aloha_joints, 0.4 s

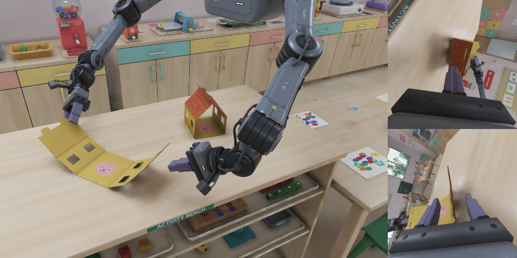R joints 58 25 -87 51 -4 15 -66, 735 -89 869, 62 66 -42, 26 -68 -69, 60. L joints 57 38 -61 30 -67 44 -85, 622 324 888, 32 -83 -46, 16 -43 89, 0. Torso joints 452. Base. Camera 1028 816 1419, -58 -61 -54, -73 68 3
[1.002, 0.668, -1.066, 0.526, -1.164, 0.773, -1.490, 0.00, 1.019, 0.428, -1.525, 0.883, -0.072, 0.269, -1.145, 0.64, 0.452, 0.000, 0.000, 0.000]

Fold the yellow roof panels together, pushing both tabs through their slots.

[0.983, 0.634, -0.990, 0.563, -1.147, 0.694, -1.455, 0.01, 0.972, 0.352, -1.512, 0.790, -0.037, 0.305, -1.140, 0.53, 0.452, 0.000, 0.000, 0.000]
